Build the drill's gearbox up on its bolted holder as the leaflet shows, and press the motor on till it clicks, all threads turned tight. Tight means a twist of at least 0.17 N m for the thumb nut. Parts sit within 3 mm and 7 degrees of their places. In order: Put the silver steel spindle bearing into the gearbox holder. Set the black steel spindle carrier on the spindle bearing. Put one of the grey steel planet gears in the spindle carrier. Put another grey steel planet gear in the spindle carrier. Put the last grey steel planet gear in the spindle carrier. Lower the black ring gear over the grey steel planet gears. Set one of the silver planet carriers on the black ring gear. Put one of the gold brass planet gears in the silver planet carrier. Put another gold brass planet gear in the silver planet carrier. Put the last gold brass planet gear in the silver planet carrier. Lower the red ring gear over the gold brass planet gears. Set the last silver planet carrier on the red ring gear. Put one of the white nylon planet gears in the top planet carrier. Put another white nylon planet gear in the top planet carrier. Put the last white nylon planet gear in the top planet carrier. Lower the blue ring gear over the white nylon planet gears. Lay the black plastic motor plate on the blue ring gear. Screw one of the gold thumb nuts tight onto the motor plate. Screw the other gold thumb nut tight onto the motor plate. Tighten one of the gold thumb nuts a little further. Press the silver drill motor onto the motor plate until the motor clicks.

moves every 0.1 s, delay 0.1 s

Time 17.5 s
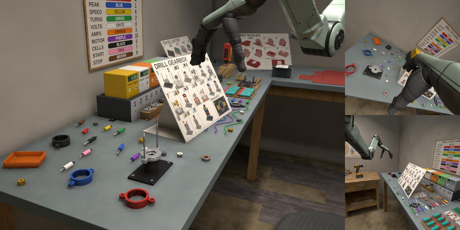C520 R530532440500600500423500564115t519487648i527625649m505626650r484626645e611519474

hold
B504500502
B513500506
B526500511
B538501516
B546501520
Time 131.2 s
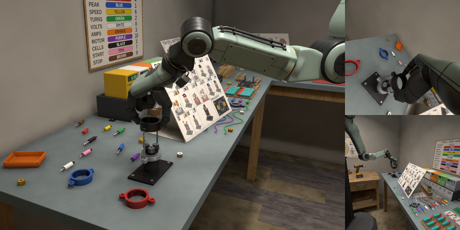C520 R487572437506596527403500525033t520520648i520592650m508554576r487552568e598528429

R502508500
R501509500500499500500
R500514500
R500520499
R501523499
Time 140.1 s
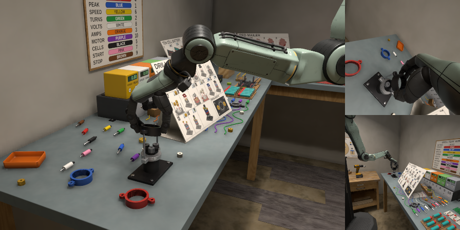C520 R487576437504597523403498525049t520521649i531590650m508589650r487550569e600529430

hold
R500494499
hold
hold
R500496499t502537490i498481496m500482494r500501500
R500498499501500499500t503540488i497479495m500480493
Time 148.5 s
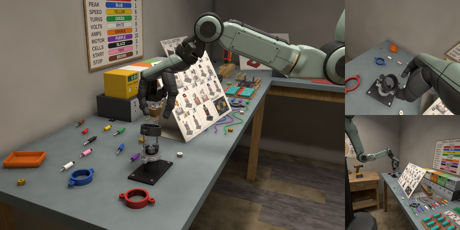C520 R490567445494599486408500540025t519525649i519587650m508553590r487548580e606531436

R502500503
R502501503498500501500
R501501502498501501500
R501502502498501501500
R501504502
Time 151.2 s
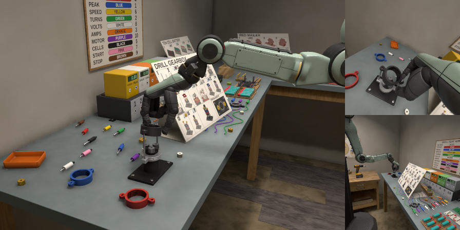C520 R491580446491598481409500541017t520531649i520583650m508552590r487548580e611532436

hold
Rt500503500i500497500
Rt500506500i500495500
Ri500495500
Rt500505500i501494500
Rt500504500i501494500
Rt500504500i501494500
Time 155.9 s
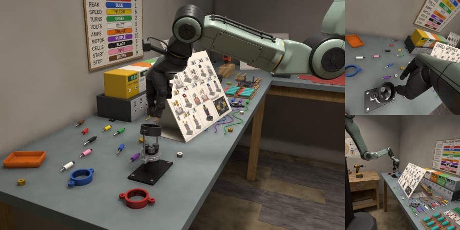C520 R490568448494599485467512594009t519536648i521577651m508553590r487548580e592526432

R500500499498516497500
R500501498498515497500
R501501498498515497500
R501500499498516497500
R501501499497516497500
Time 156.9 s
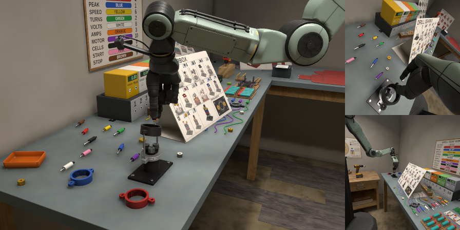C520 R491569447491598480526522594009t520536648i521577651m508553590r487548580e578518431

R501501500498511499500
R501501500498507499500
hold
R500499500500501500500
hold
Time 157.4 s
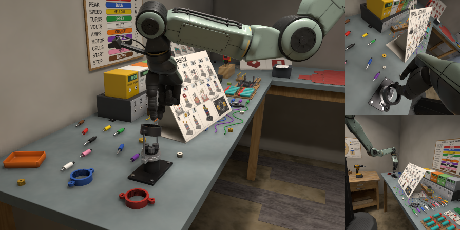C520 R491570446490597478540524588009t520536648i521577651m508553590r487548580e574516432

hold
Rt505502501i499507501m500500501
Rt533517497i499525502m499503520r500499508
Rt555538482i501562490m497533553r498510540
Rt555557463i507578472m497594553r494560563
Rt526566449i512566465m499618518r491612538
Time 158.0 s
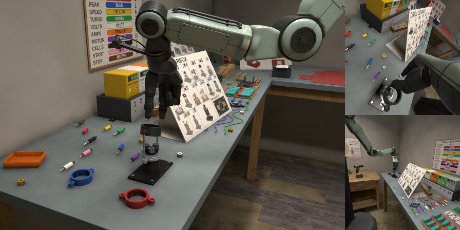C520 R491570446490597478540524588014t564559641i521620650m506566629r486549605e574516432

Rt497554454i511533477m501599479r493614496
Rt487531474i508510491
Rt492510491i503499502m500514487
Rt499500501i500479513m500491506r500501499
Rt503496503i497452514m500460519r502476515
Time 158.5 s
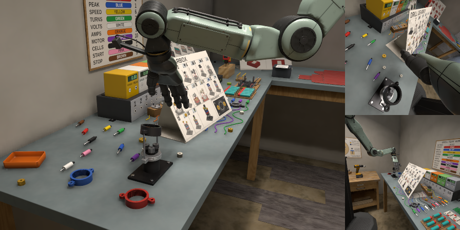C520 R491570446490597478540524588033t574621589i534666623m506682624r478672618e574516432

Rt505494505i497441504m501434514r504447517
Rt505494504i498453492m501441501r504437505
Ri499477492m500462494r503450493
Ri500492496r501474491
Ri500497498m500491496
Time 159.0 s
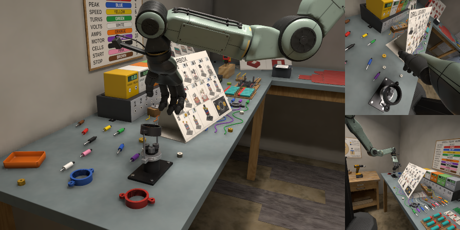C520 R491570446490597478540524588000t579615595i530599628m506608636r482601629e574516432

Rm500495497
Ri499494504m499493504r500499500
Ri501494504m498493504
Ri501494504m499493504
Ri500493503m500492503
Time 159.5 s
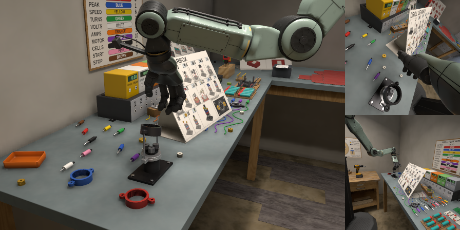C520 R491570446490597478540524588000t579614595i530593630m505598638r482595627e574516432

Ri499493503m500492503
Ri499493503m500491501
Ri500493503m500489499
Ri500493502m500489498
Ri499493502m501489498
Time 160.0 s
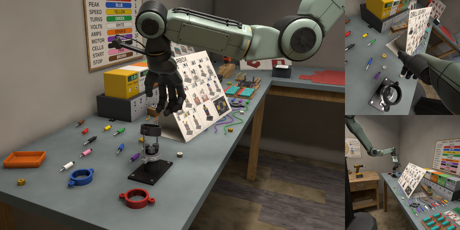C520 R491570446490597478540524588000t579614595i530583634m505585640r482595627e574516432

Ri499493502m501489498
Ri499493502m501490498
Ri499493501m500490497
Ri499493501m500490496
R501502501500498500500i499493501m500490496
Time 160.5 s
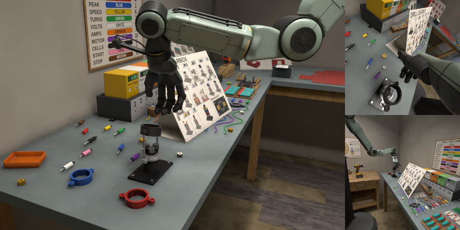C520 R491570446490597478540524588000t579614595i528571638m506567636r482595627e574516432

R502506503500495500500i500492500m501490496
R503510504500494500500i500491498m501490496
R503513504500494500500i499490497m501490495
R502516503500495500500i499490496m500490494
R500520501i499490496
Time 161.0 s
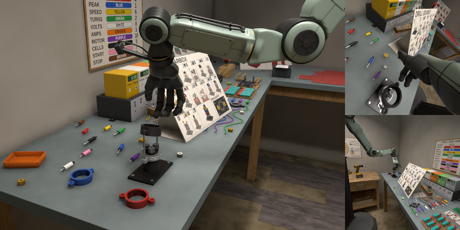C520 R492574448492597477533524591000t579614595i528560637m507552630r482595627e576518432

R500522499i499490495
R499522497i499490495
R498518493i499490495
R495514485i500492498
R492512478i501493498
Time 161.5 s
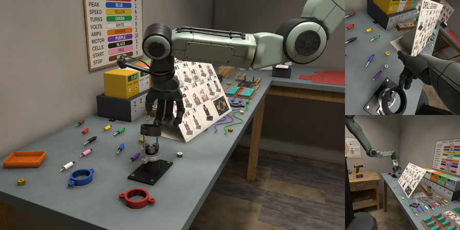C520 R492583450491597477532525592000t579614595i526545628m506546626r482595627e577518433

R490511474500498499500i501492498
R493510477i500493498
R493508476i499493498m501501501
R493509477i499493498m501500501
R493510477i498493498m501499500
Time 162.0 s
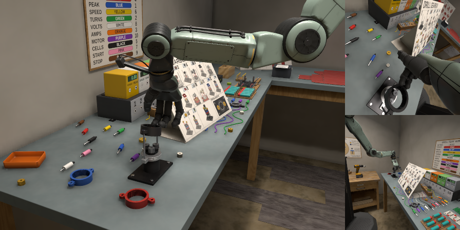C520 R491582447490597476531526591000t579614595i527546629m507547627r482595627e576517432

R493510477i498493498m501497498
Ri498493498m500494496
Ri499493499m500491493
R496509483m500490492
R499504490m499490491
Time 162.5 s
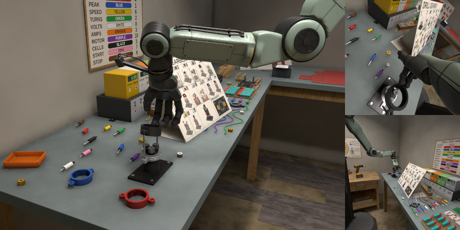C520 R491581447490597476532525591000t579614595i527548630m507549629r482595627e575517432

R503501497m499490489
R506499503i500494498m499490489
R509498509i500495498m500491489
R511498513i500495498m501500499
R511500515i500496498m501506506
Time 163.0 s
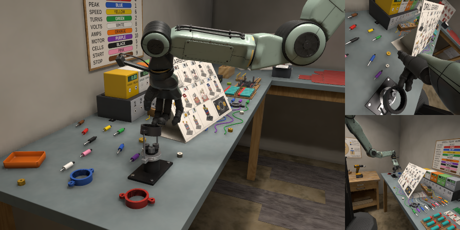C520 R492581449492597476530525592000t579614595i526542630m506538618r482595627e578519433

R512503514i500498500m501507508
R505502508500501501500i500498500m500505506
hold
hold
R500501499
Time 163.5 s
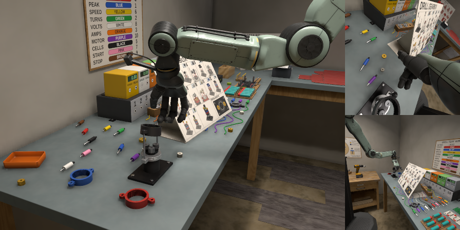C520 R495581455491597476531525592000t579614595i526538629m507545626r482595627e581520435

R500500499500499500500
hold
hold
R500502499501503500500
R500504500502505500500
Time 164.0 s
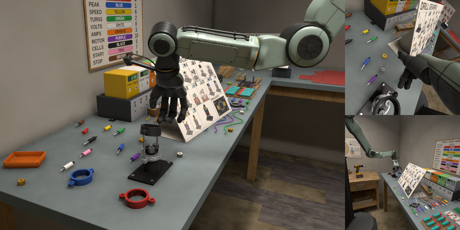C520 R495581455492597476530525592000t579614595i526537629m507545626r482595627e581520435

R500505500502506501500
R501505500501506501500
R501505500501506501500
R500505500502507501500
R500505500502507500500
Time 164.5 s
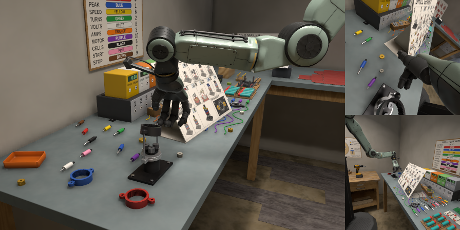C520 R495584455488597480540523589000t579614595i526537629m507545626r482595627e580520435

R500504500501506500500
R500504500501506500500
R500505500502506501500
R500505500502507501500
R500505499502506500500
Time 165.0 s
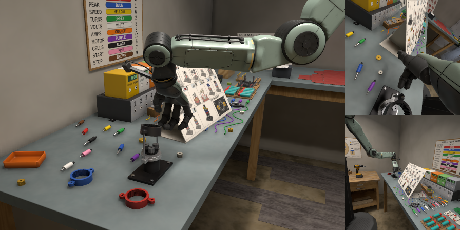C520 R495587455485598485551520584000t579614595i526537629m507545626r482595627e577518434

R498505495501504500500
R497505492500503500500
R498503494
hold
R500500500
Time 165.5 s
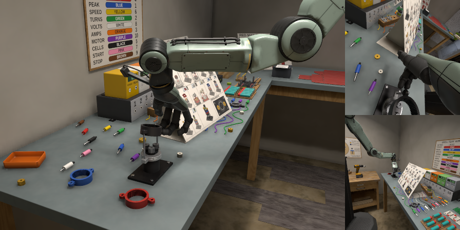C520 R494590453484598488557519580000t579614595i526537629m507545626r482595627e575516433

hold
R500500500
R498500496
R496500492
R496500491
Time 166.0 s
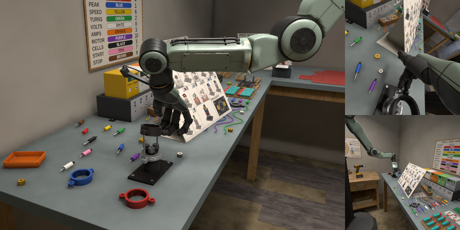C520 R493590452484598488557519580000t579614595i526537629m507545626r482595627e574516432

R496499492
R497497494
R499495497
hold
hold
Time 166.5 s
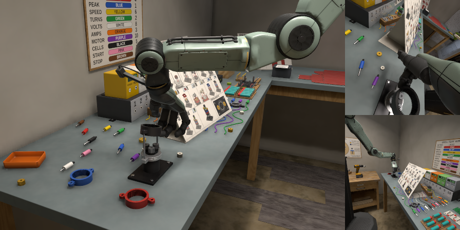C520 R492588449484598488557519580000t579614595i526538629m507546626r482595627e572515431

hold
R500498499m500501500
R501496499
R501495500
R501495500m501499499
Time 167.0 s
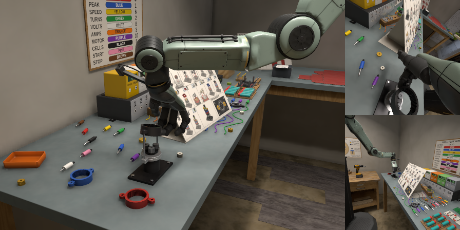C520 R492587449484598488557519580000t579614595i526539631m507547627r482595627e572515431

R501495500i500497498m501498498
R501494500i500496497m501496497
Ri501495497m500495495
Ri501494497m499493493
Ri501494497m499493492
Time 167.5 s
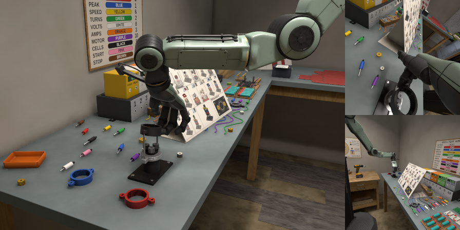C520 R492587449484598488557519580000t579614595i527540633m507546627r482595627e573515431

Ri501494497m498493491
Rm499494491
R499494499i501494497m501495492
R498493499m502497496
Rm502499500
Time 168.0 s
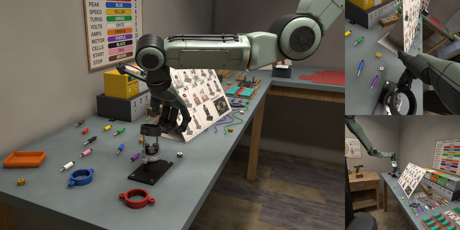C520 R493587449484598488557519580000t579614595i527539635m507544622r482595627e573515431

Ri502493496m501501504
Ri502493496m501502506
Rm500502506
Ri502493495m499501504
R498495498i502492496m499499500
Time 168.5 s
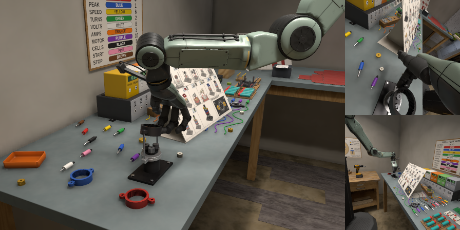C520 R492586449484598488557519580000t579614595i527540637m507548631r482595627e573515431

R499494498m500496495
R499494498i502492496m499494492
Ri502492495m500493491
Ri502493495m500492490
Ri502492496m501492490
